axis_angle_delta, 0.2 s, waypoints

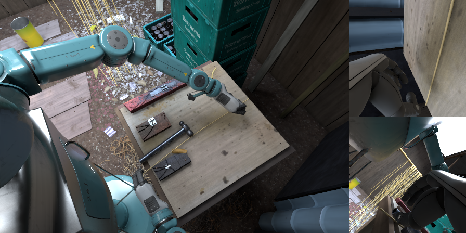R 259 -25 44, 11 73 -68, -9 69 72, 25, tips 15 27 124, 21 67 125, 4 67 125. L 715 42 47, 74 3 -67, -7 100 -4, 12, tips 17 -28 106, 18 -66 108, 6 -44 74. Camera 309 -205 785, 20 39 -90, 86 -50 -3

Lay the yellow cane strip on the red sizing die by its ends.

right position: 0.3 0.7 -2.0; rotation: -0.99 0.12 0.04 0.5; gripper: 2.6; thumb: 0.0 0.0 0.0; index: 0.0 0.0 0.0; middle: 0.0 0.0 0.0
left position: 0.4 0.0 -1.8; rotation: -0.01 -0.07 -1.00 0.4; gripper: 1.2; thumb: 0.0 0.0 0.0; index: 0.0 0.1 0.0; middle: 0.1 0.0 0.0
